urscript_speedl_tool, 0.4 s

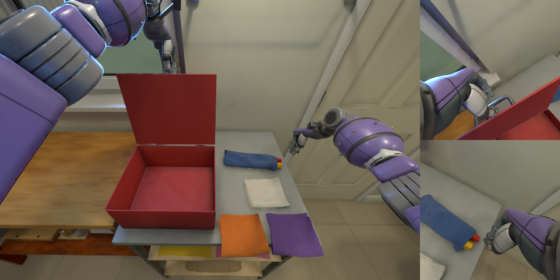R 359 496 483, -20 96 -20, -4 20 98, 0, tips 14 39 124, 21 48 125, 4 49 125, -13 51 121. L -130 190 547, 5 97 -24, -3 -24 -97, 24, tips 15 -26 124, 21 -66 125, 4 -65 125, -13 -66 121. Base. Head 0 42. Camera 1442, 0 67 74, 100 0 0

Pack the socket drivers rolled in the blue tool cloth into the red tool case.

speedl(in_tool([0.000, 0.000, 0.000, 0.00, 0.00, 0.00]), a=5) # right
rq_move(254) # right
set_thumb([0.000, 0.000, 0.000]) # right
set_index([0.000, 0.000, 0.000]) # right
set_middle([0.000, 0.000, 0.000]) # right
set_ring([0.000, 0.000, 0.000]) # right
speedl(in_tool([-0.001, -0.030, -0.010, 0.14, -0.01, 0.00]), a=5) # left
rq_move(189) # left
set_thumb([0.000, 0.000, 0.000]) # left
set_index([0.000, 0.000, 0.000]) # left
set_middle([0.000, 0.000, 0.000]) # left
set_ring([0.000, 0.000, 0.000]) # left
set_base([0.000, 0.000, 0.000])
set_head([0.00, 0.00])
